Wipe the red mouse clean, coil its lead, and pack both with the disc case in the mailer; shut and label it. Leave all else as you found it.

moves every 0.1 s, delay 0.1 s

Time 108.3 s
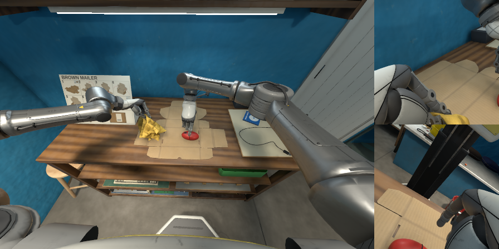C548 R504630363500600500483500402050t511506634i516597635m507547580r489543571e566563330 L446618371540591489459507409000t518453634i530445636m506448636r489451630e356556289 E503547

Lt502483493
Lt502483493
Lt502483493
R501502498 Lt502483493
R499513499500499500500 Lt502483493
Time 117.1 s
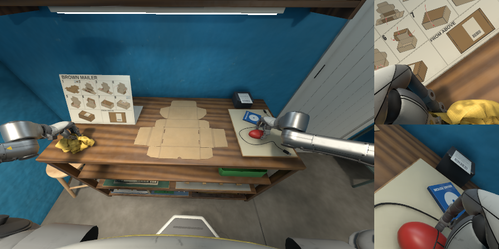C548 R605643363500600500504500600035t513515634i516584635m507548568r489547560e648562266 L347642356500600507496507400000t517456634i526442637m506441636r488440632e345543255 E503547

Rt499494500i500507500m500499504r500498503 L501499499t497520499i498479498m499485498
Rt499491500i500510500m500498507r500497507 Lr500494499
Rt499495500i500507500m500498508r500497507 Lt500502500
Ri500503500m500500507r500499506 Lm500499500
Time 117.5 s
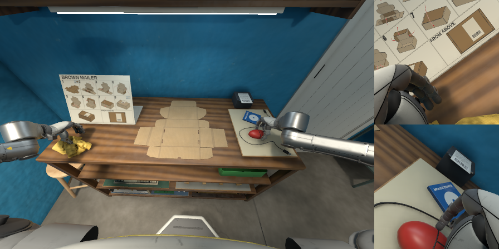C548 R605643363500600500504500600043t512510634i516591635m507547571r489545563e648562266 L347641356500600507496507400059t512487634i525412635m506412635r489414632e345543255 E503547

Rm500501505r500500504
Rm500501504r500500503
Rr500500502
hold
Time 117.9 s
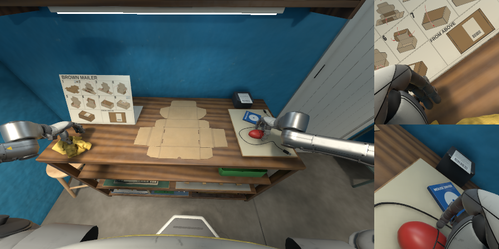C548 R605643363500600500504500600046t512508634i516594635m507547579r489543570e648562266 L347641356500600507496507400060t512487634i525411635m506411635r489411632e345543255 E503547

hold
R500495499
R500476499
R500457499
R498449498e503467498
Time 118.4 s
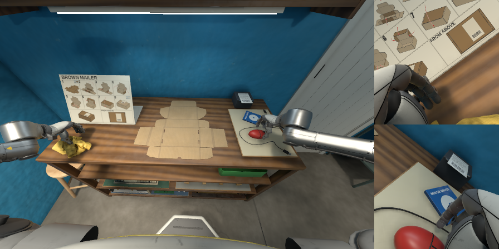C548 R605636363500600500504500600046t512508634i516594635m507547580r489544571e648560265 L346641356500600507496507400060t512487634i525411635m506411635r489411632e344543255 E503547

R492451497
R479455494500498500500
R466460491500496500500
R457463490499495500500
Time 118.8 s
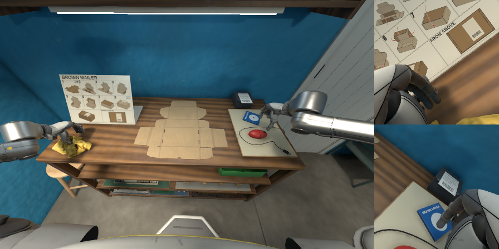C548 R598617362500600501502499600046t512508634i516594635m507547580r489544571e649548264 L347641356500600507496507400060t512487634i525411635m506411635r489411632e345543255 E503547

R458467490499495500500
R474480493
R491493497 L501495499
L502480499
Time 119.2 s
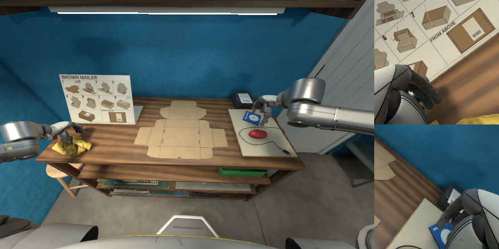C548 R585606359500600500497500600046t512508634i516594635m507547580r489544571e648545268 L347642356500600507496507400060t512487634i525411635m506411635r489411632e345543255 E503547

L502466499
L501459498
L500459498
L500460498
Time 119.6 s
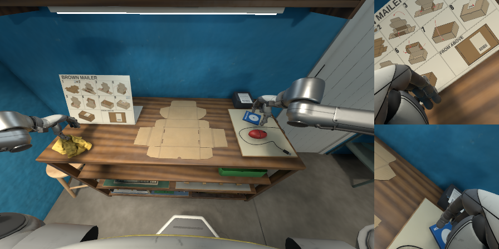C548 R585606359500600500497500600046t512508634i516594635m507547580r489544571e648545269 L346628357500600508496508400060t512487634i525411635m506411635r489411632e346533254 E503547

L501461498
L502460498
R501499499 L502463498
L502477499
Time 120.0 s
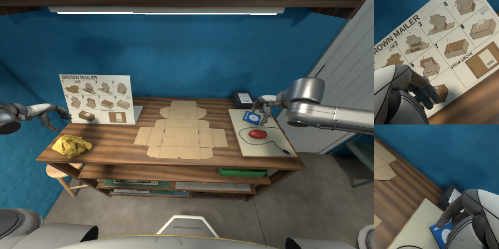C548 R585606359500600500497500600046t512508634i516594635m507547580r489544571e648545269 L346611356500600508496508400060t512487634i525411635m506411635r489411632e348523249 E503547

hold
L500499500
hold
hold
